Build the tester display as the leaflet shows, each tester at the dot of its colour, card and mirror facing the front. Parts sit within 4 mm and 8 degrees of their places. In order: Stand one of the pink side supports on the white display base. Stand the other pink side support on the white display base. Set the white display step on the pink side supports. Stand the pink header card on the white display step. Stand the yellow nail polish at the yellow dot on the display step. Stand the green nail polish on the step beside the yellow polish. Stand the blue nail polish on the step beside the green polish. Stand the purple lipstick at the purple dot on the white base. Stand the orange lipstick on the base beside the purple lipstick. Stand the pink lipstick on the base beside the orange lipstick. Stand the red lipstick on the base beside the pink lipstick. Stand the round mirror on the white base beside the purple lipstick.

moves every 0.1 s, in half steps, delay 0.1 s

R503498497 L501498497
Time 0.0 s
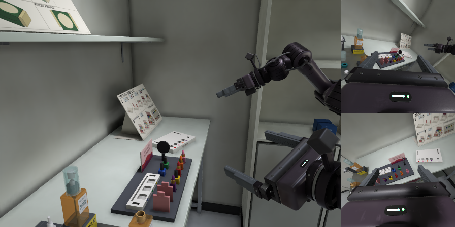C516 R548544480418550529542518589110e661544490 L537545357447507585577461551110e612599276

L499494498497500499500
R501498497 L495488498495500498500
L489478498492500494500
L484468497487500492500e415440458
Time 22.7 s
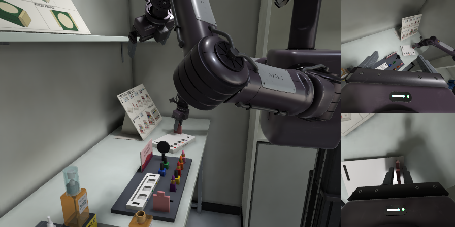C516 R506619589479597516560500580025e587520563 L480498445472562573577469555110e516505343

R504444499
R502444493
R501452485500500500506
R498462465
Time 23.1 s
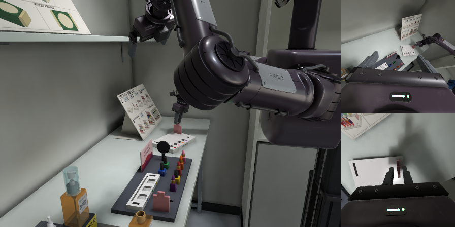C516 R507609589479597516561500580025e590517563 L480498445472562573577469555110e516505343

R498470441500498500500
R496474417501496502500e502488499
R495476400499494503500
R492480393497492503500
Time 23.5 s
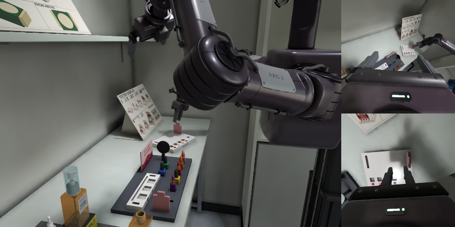C516 R505602574478596515559501581031e592516564 L480498445472562573577469555110e516505343

R491486391497492503500
R491488389498492505500
R489490389498492505500
R489492389498490505500e458488489
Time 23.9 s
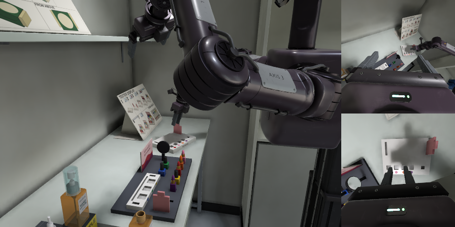C516 R503599551474596512554504584031e591515563 L480498445472562573577469555110e516505343

R486494388498490505500e450484486
R484496389498490505500
R484498389499490504500
R487498390499490504500
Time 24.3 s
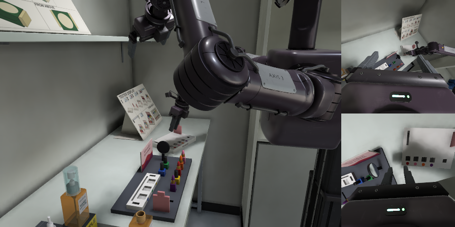C516 R500599527470595509547507588031e581512561 L480498445472562573577469555110e516505343

R487500390499490503500
R485502391499490503500e422490458
R485502391501490504500e421490451
R488502392501490502500e420494441
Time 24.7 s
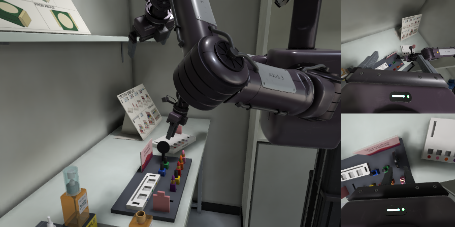C516 R496599503467594507540508591031e566511554 L480498445472562573577469555110e516505343

R488502392503492501500e422496434
R490502391503492501500e422500423
R491504391504490499500e426502416
R492504393504492499500e432504409
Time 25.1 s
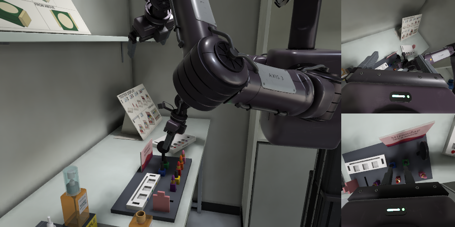C516 R493600479466594506534506594031e549510539 L480498444472562573577469555110e516505343

R494502392504492499500e442504408
R495502394502492499500e452492400
R495504396502492499500e460484393
R497504393504492501500e467492389
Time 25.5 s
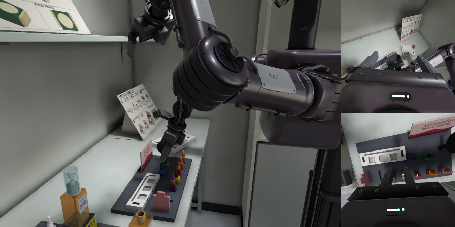C516 R491601455467594507528503596031e536509518 L480498444472562573577469555110e516505343

R498504392504492501500
R500506396502494499500
R499508401500494500500
R500510415
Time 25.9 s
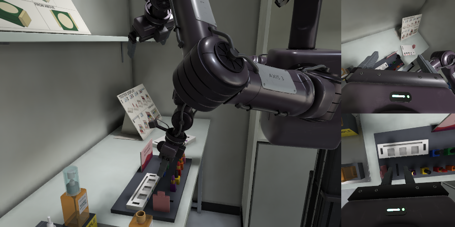C516 R490603431467594508523500597031e530509495 L480498444472562573577469555110e516505343

R502510432501496502500
R502512457
R501510478
R502506493
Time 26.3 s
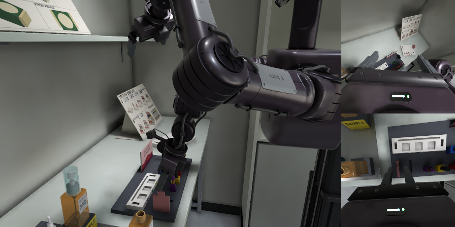C516 R490606418466594508521500598031e530513479 L480498444472562573577469555110e516505343

hold
hold
hold
hold
hold
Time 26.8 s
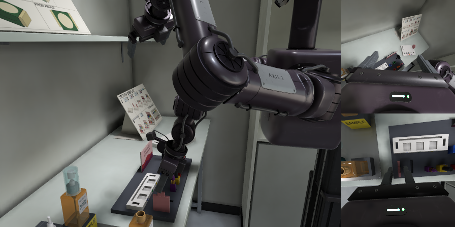C516 R490606417466594507521500598031e530514478 L480498444472562573577469555110e516505343

R503498503
R502500506
R502500506
hold
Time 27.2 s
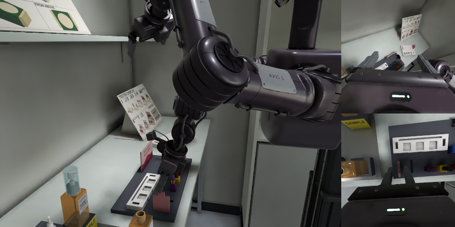C516 R490606418466594507521500598031e530514479 L480498444472562573577469555110e516505343

hold
hold
R503506501
R501516502499500498500
R501532502
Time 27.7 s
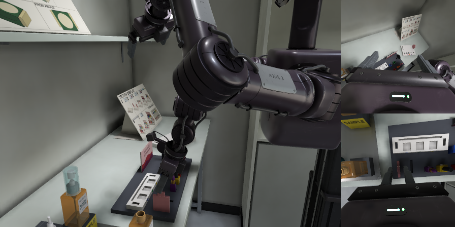C516 R490608418466594507521500598031e530514479 L480498444472562573577469555110e516505343

R501546504
R503548503
R503540501
R503528501
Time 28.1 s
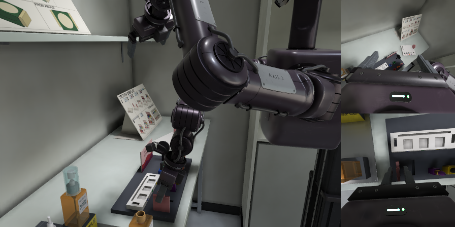C516 R490617418467594507521500598031e530519478 L480498444472562573577469555110e516505343

R503518501
R503508501
hold
hold
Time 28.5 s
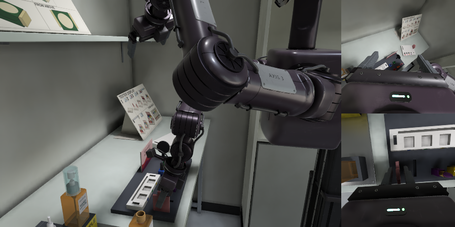C516 R489621418467594507521500598031e530522477 L480498444472562573577469555110e516505343

R503498501500500500470
hold
hold
hold
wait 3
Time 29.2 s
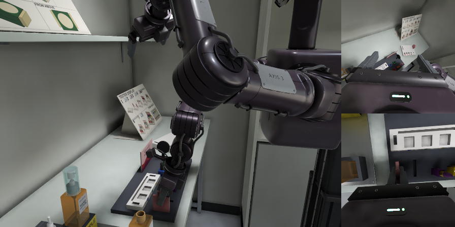C516 R489621418467594507521500598008e530522477 L480498444472562573577469555110e516505343

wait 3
R503490503
R503480503
R501472508
R501466515
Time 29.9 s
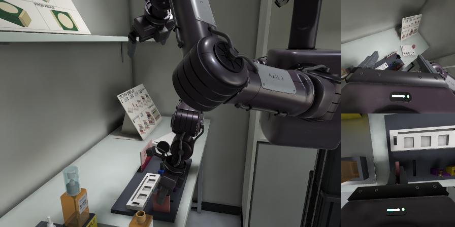C516 R490619418467594507521500598008e530521477 L480498444472562573577469555110e516505343

R499460532500502500500
R495456553498504501500
R492450575499504503500
R491444588497506503500
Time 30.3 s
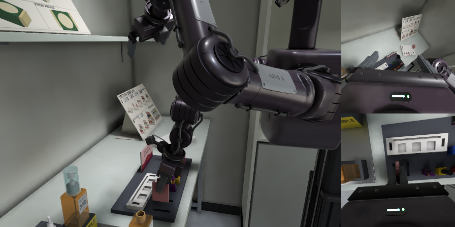C516 R489611425467594507522500597008e529516485 L480498444472562573577469555110e516505343

R489446595497508503500
R489448597495508504500
R492452598495508504500
R493456600495508504500
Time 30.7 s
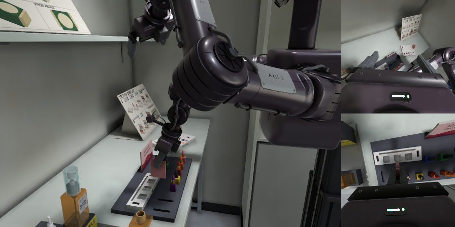C516 R486599445464593506527504596008e532508506 L480498444472562573577469555110e516505343

R493460602495508504500
R496464603495510504500
R497470605495510504500
R499476606497510503500
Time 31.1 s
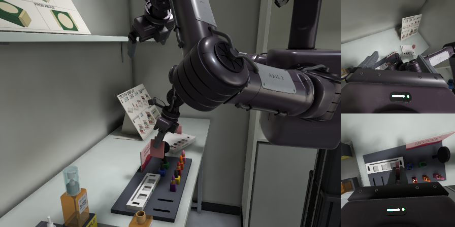C516 R484591467462592505533509594008e541504527 L480498444472562573577469555110e516505343

R500482610498512501500e558494569
R500486610499512498500
R500494610501512497500
R500500610503512497500
